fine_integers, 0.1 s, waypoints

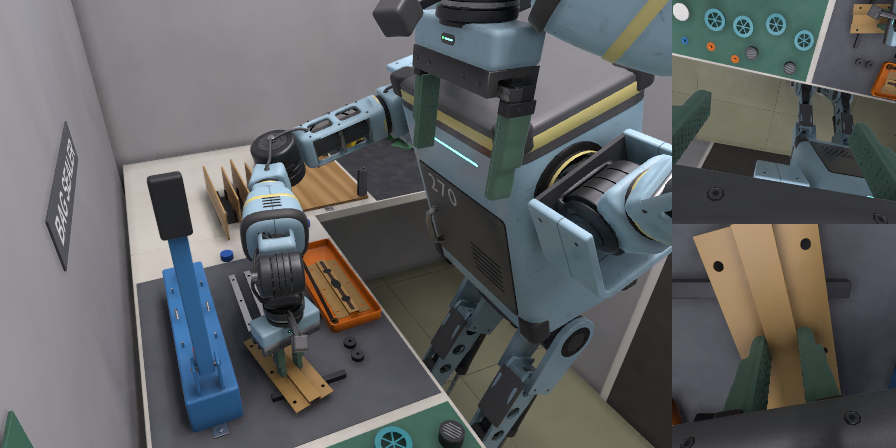R 450 28 850, 0 0 -100, 97 23 0, 23. L 335 289 1344, 0 0 -100, 0 -100 0, 110. Base. Camera 592 634 1529, -31 -79 -53, -93 37 -1
44973,2820,84996,-19425,-24656,14,2257,33457,28923,134406,-31410,-7,2,11000,0,0,0

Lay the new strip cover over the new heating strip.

44975,2821,85013,-19442,-24663,141,1994,33481,28934,134385,-31416,-2,-7,11000,-19,56,-3
